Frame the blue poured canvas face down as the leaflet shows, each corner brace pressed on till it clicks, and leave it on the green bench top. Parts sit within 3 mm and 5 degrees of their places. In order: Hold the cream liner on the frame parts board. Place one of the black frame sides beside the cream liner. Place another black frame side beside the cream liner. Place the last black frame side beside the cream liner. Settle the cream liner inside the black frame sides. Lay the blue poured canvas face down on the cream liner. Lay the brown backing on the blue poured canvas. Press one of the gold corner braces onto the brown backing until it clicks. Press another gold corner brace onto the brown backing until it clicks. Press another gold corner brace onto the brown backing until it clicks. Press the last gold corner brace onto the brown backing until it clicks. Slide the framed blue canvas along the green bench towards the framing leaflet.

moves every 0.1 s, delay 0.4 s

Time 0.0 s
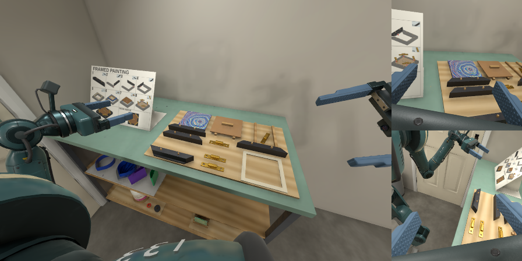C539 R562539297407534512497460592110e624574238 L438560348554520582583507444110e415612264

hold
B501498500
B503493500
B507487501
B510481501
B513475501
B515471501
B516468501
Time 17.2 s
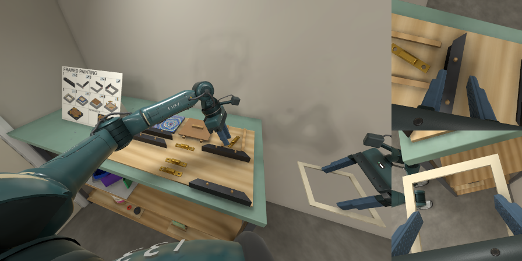C539 R599595301453587516534500594105e631564220 L532595348547587483466500406031e441566324

L502531502
L501527502
L500522501
L500516500500499500470
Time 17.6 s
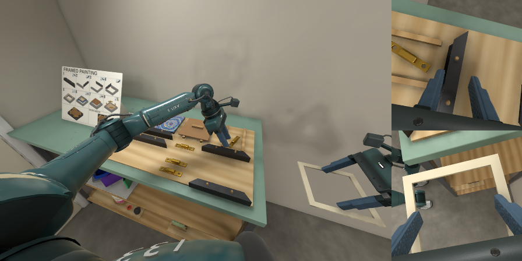C539 R599595302453587516534500594105e631564220 L532597348547587484467500406036e441567323

L500509500
L500503500500500500500
hold
hold
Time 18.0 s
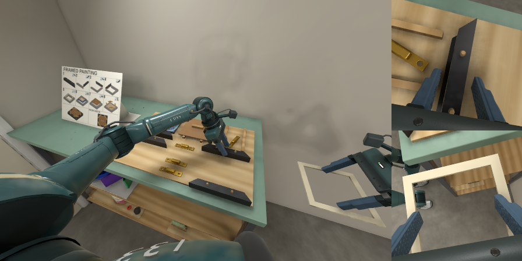C539 R599595301453587516534500594105e631564220 L532610349547587483467500406046e441572322

hold
L499498500
L499489500
L500477499
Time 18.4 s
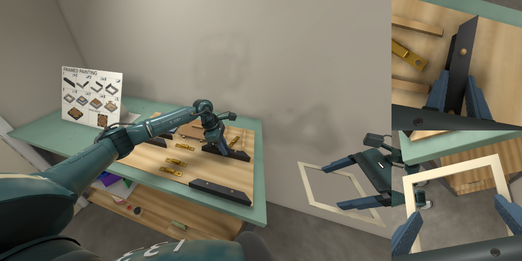C539 R599595301453587516534500594105e631564220 L532611349547587484467500406024e441573321

L503466492500497500500
L506462484500493500500
L508473477500481500500
L510488472499468500500
L510498469499462500500e497508497
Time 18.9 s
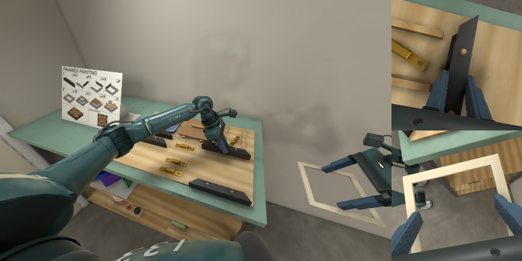C539 R599595301453587516534500594105e631564220 L532607349547587484467500406024e441571322

L510500468499462500500e508511497
L510502467499462500500e519509499
L509503467499461500500e529508499
L509505466499461500500
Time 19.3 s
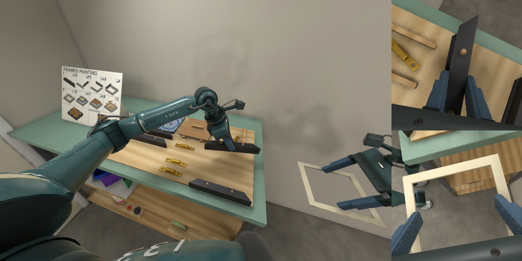C539 R599595301453587516534500594105e631564220 L536595340549587498495501400024e438568323

L509506465499462500500e547504496
L508507467499465500500e547491498
L506506470499468500500e545480499
L504505477500475501500e537481498
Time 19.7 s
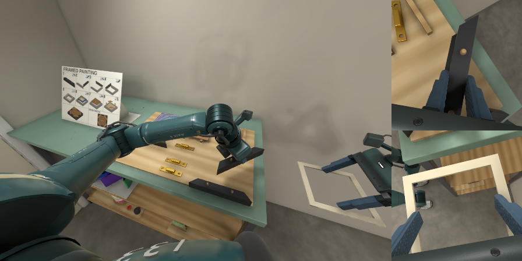C539 R599595301453587516534500594105e631564220 L540596326543587526551501414024e445572322

L503503483500482501500e527487497
L501502491499490500500e514493498
hold
hold
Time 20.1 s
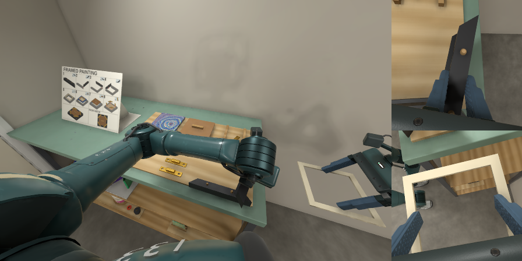C539 R599595301453587516534500594105e631564220 L543598311525586544587500451024e465569321

hold
L504500511e498487504
L509500523500499500500e496474508
L511500531e496475507
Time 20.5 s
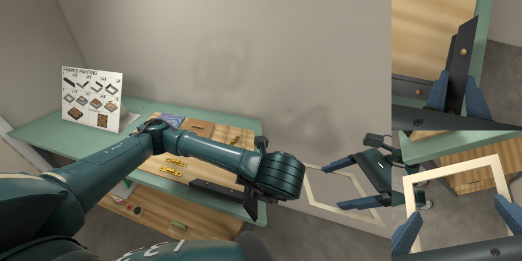C539 R599595301453587516534500594105e631564220 L544599307516586547594500467024e472566320

L511503532e494486505
L508512523
L504520511
L501521503
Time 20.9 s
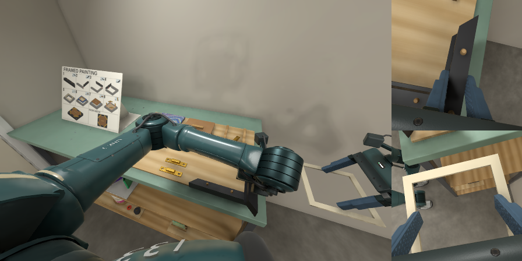C539 R599595301453587516534500594105e631564220 L546600312516586548595500468024e471560322

L500517500
L498512500
L497508501
hold
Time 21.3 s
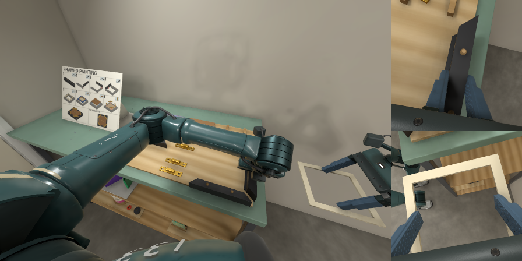C539 R599595301453587516534500594105e631564220 L549604322516587547595500468024e470558323

hold
L500500499
hold
L500500500500500500513
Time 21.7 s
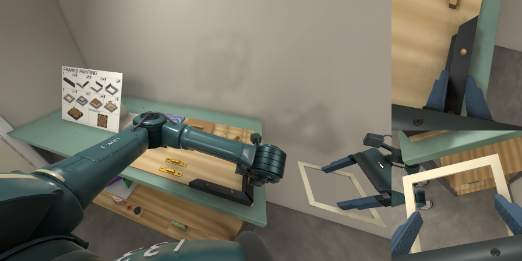C539 R599595301453587516534500594105e631564220 L549610322516587548595500468024e469561322

hold
hold
hold
L500498500
L500486500
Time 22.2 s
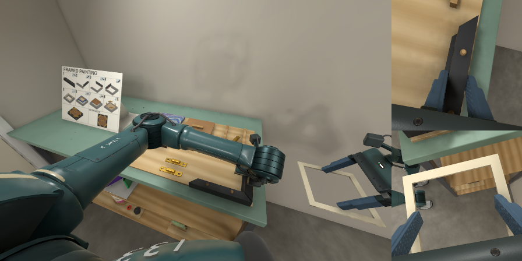C539 R599595301453587516534500594105e631564220 L548610322516586548595500468031e469562322

L498472501
L489463506500499500500
L477462511500496500509
R500500500 L462473518500488500500
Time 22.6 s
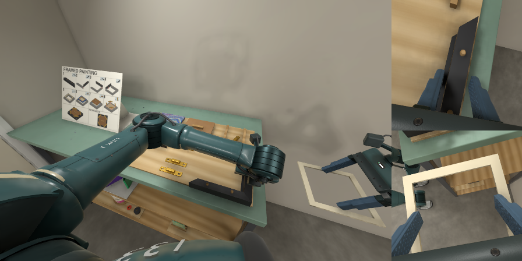C539 R599595301453587516534500594105e631564220 L548610322516587548595500468037e469561322

L451487524500479500500e467486507
L446495526500475501500e462475507
L445496526499474501500e464471504
Re500500501 L445496526499474500500e463475501
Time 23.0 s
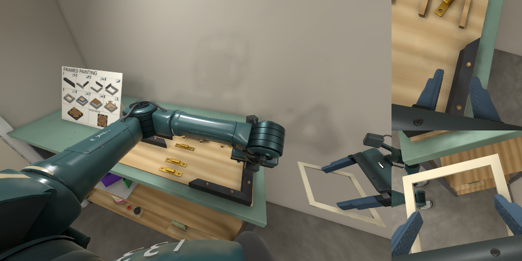C539 R599595301453587516534500594105e631564220 L541594325514586548596500472043e465555325

L445497525500474500500e463478498
L445498525500474501500e464482496
L445499525500474501500e466491494
L445501525500475501500
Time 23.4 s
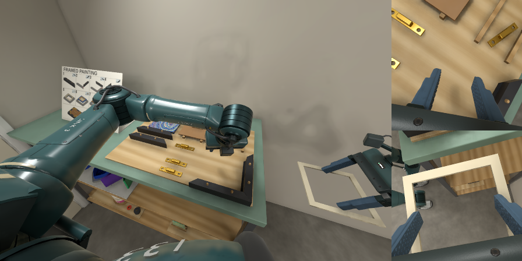C539 R599595301453587516534500594105e631564220 L518591336496587550600500509046e449546327

L446502524499477500500
L446503524500477500500
L446505524500476501500
L446506524500476501500
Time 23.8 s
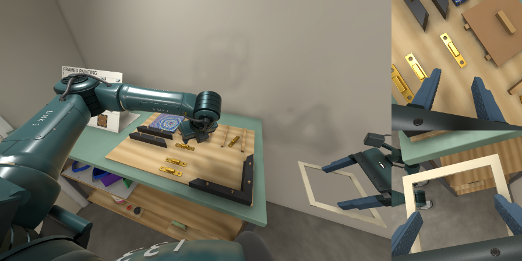C539 R599594301453587516534500594105e632564220 L493590347477587545589500546046e433538325

L447506523500477501500e478501490
L451506521500479500500
L455505520500481500500
L463504516500484500500
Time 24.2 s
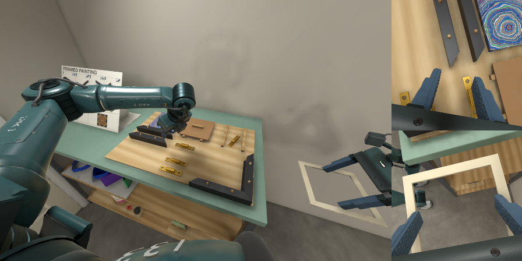C539 R599594301453587516534500594105e632564220 L470592357463587533567500574046e418540321

L473503512501488500500
L485501506501493501500
L495500502
L500500500500500500500
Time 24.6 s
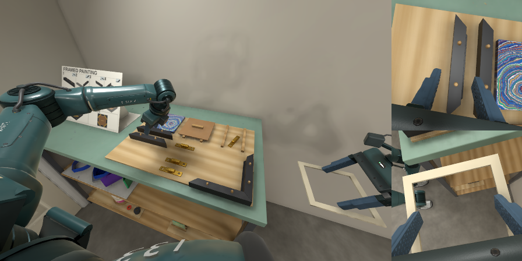C539 R599595301453587516534500594105e632564220 L449595366455587520541500591046e410541317

L501500500
L501502500
L501513501
L501524502
L501527502500501500500
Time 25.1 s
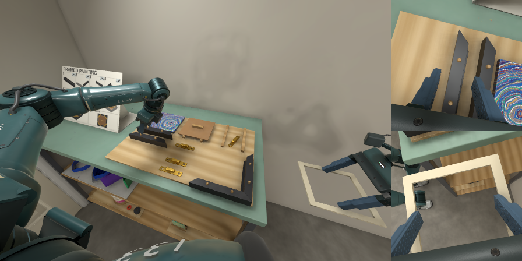C539 R599595301453587516534500594105e631564220 L443595368453587516532500595046e408542316

L501526501
L500521500
L500515500500500500470
L500508500
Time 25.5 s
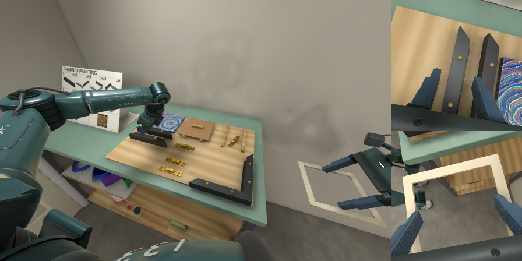C539 R599594301453587516534500594105e631564220 L443599369453587516533500595046e408544316

hold
hold
hold
hold
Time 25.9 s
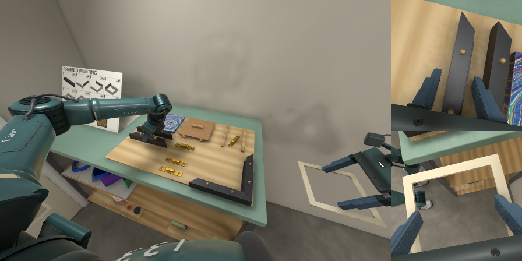C539 R599594301453587516534500594105e632564220 L444610369453587516533500594040e409548316

L500498500
L500489500
L501478500e499488500
L508467498
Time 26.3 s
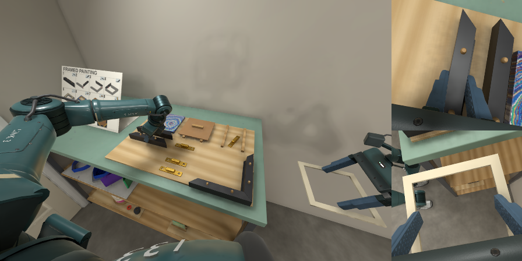C539 R599594301453587516534500594105e632564220 L444610369453587517533500594024e409548316

L516463497500502500500
L526473496500515500500
L533487496500529500500
L537494496500536500500
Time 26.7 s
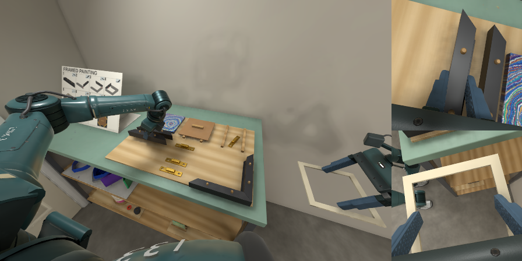C539 R599595301453587516534500594105e632564220 L444604369453587517533500594024e409546316

L537497496500537500500
L538497495501537499500
L538497495501537499500e499494499
L538498494500537500500
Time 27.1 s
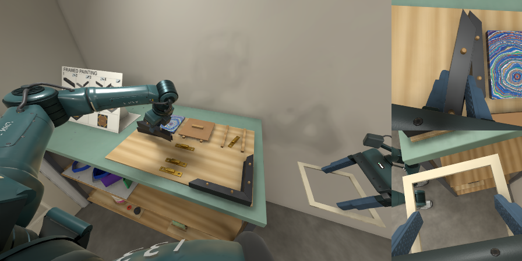C539 R599595301453587516534500594105e631564220 L454595368458587527553500585024e411542317

L538499493500537500500
L538499493500537499500
L538499493500537499500
L539499492500537499500
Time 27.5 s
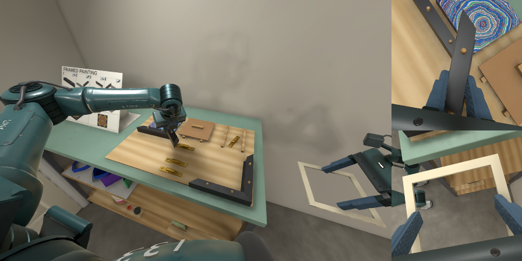C539 R599595301453587516534500594105e632564220 L471593366479587545590500543024e411540317

L540500490501537499500
L541501489501537499500e508500504
L541502489500537499500e513499506
L540502489500537499500
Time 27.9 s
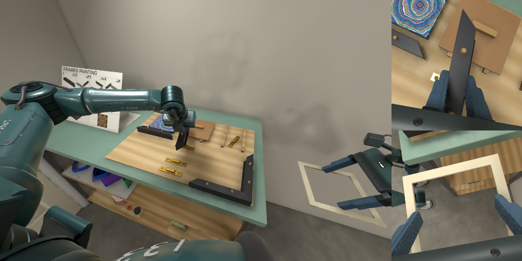C539 R599595301453587516534500594105e632564220 L490593363509587549598500482024e411540318

L540503488501537499500
L539503488501536500500
L539504488501537500500
L539504488501537499500
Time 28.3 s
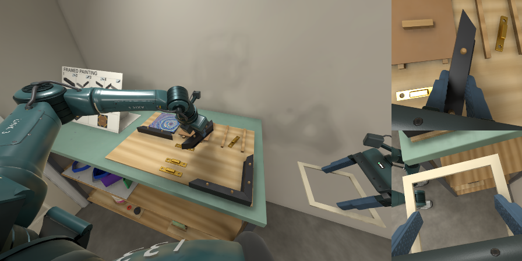C539 R599595301453587516534500594105e631564220 L505594359531587539578500437024e415541319

L537504488501536499500
L533503489501533499500
L529504489501530500500
L522503492501523500500
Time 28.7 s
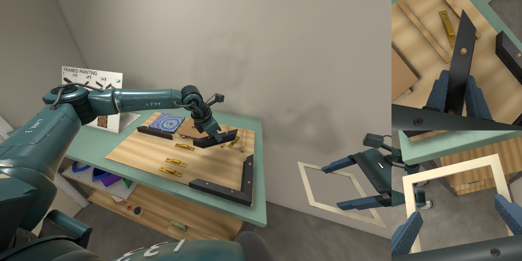C539 R599595301453587516534500594105e631564220 L525596353548587513526500403024e424544323

L516502494501517499500
L508501497500509499500
hold
hold
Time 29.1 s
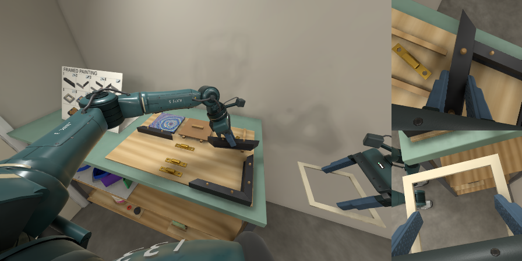C539 R599595301453587516534500594105e631564220 L538597348549587491483500401024e440548326

hold
hold
L488504505501500501500
L478509510
L481517509500500501500
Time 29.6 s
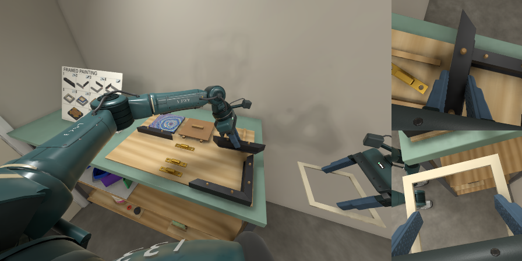C539 R599595301453587516534500594105e632564220 L542598347548586483468500405024e446550327

L489523505
L496524502
L498520500
L499514498
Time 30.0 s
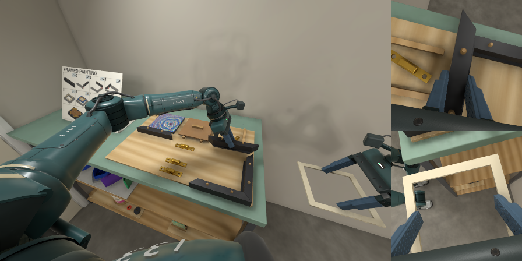C539 R599595301453587516534500594105e631564220 L537600349547587484468500405024e442551327

L499508497501500500500
L499504498
hold
hold
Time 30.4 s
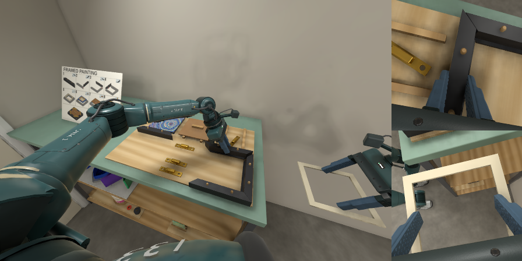C539 R599595301453587516534500594105e632564219 L534610350547587484468500405024e441555326

L500501500499500500510
L500501500499500500509
hold
hold
L500492500e499493501
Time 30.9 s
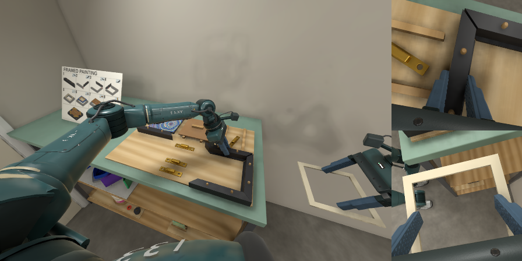C539 R599595301453587516534500594105e631564220 L534611349546587485467501405024e440556326

L500479500
L495466502500498500500
L485460506500495500500
L477466511500487500500
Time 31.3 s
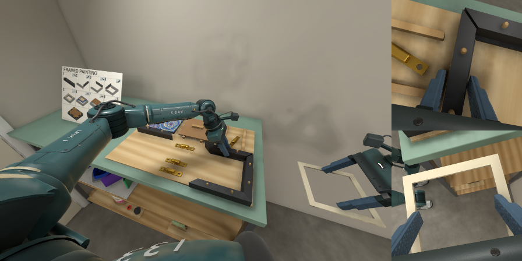C539 R599595301453587516534500594105e631564220 L534612349546587484467500405033e441556326

L473481515500473500500
L471492517500464500500
L469496517500461499500
L468496517500461499500
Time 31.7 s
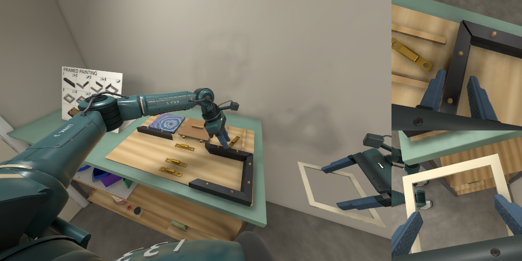C539 R599595301453587516534500594105e631564220 L531599351547587486471500404033e437550326

L468497516499461500500
L468497516499461500500
L467498516499461500500e488491494
L466499516499461500500e493491496
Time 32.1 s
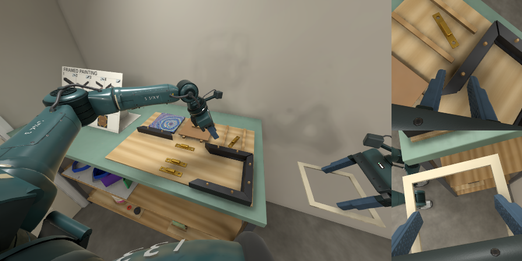C539 R599595301453587516534500594105e631564220 L520594357549587506511501401033e422544323

L466498516500460500500
L464499515500460500500
L462500515499461501500
L461501515499461501500
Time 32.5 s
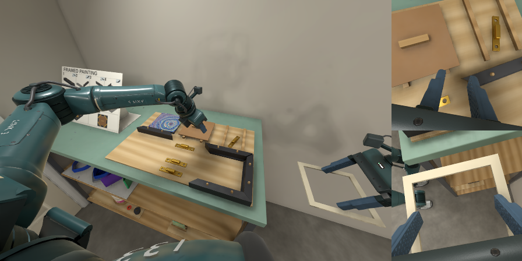C539 R599595301453587516534500594105e632564220 L504592365535587535570501429033e414540319

L462501514500461500500
L462502513500460500500
L461503512500460500500e506499503
L461503512500461501500e509497504
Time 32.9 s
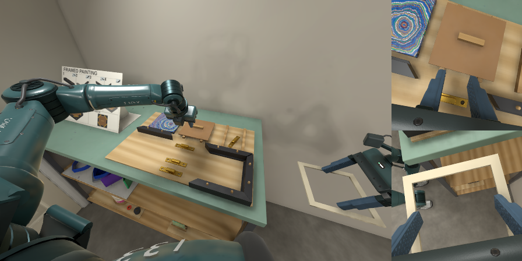C539 R599595301453587516534500594105e632564220 L490591370513586549596500473033e412539318

L462503511500461501500
L464503510500462500500
L466503509500464500500
L471503508500469500500
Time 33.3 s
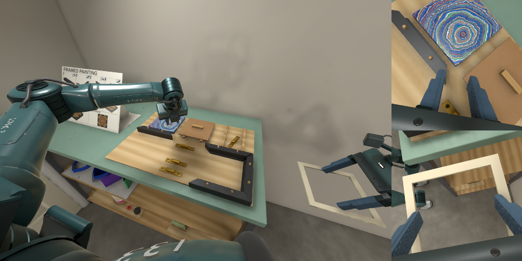C539 R599595301453587516534500594105e631564220 L471592377480586546592500539033e414539319

L477502506500476500500
L486501504500484500500
L494500502
hold
